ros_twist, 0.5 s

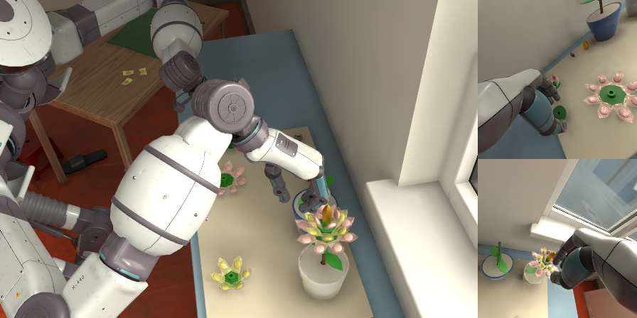R 783 -326 322, 0 0 -100, 97 -26 0, 19, tips 21 39 153, 30 77 155, 5 78 155. L 628 123 50, 0 1 -100, -100 0 0, 51, tips 21 -22 154, 30 -94 154, 6 -94 154. Camera 745 -969 1100, -6 69 -72, 100 2 -7

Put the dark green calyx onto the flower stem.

right_twist: {linear: {x: 0.000, y: 0.000, z: 0.000}, angular: {x: 0.00, y: 0.00, z: 0.00}}
right_gripper: {position: 0.019}
right_thumb: {thumb_x: 0.000, thumb_y: 0.000, thumb_z: 0.000}
right_index: {index_x: 0.000, index_y: 0.000, index_z: 0.000}
right_middle: {middle_x: 0.000, middle_y: 0.000, middle_z: 0.000}
left_twist: {linear: {x: 0.000, y: 0.001, z: -0.015}, angular: {x: 0.00, y: 0.00, z: 0.00}}
left_gripper: {position: 0.048}
left_thumb: {thumb_x: 0.000, thumb_y: -0.006, thumb_z: 0.000}
left_index: {index_x: 0.000, index_y: 0.002, index_z: 0.000}
left_middle: {middle_x: 0.000, middle_y: 0.004, middle_z: 0.000}
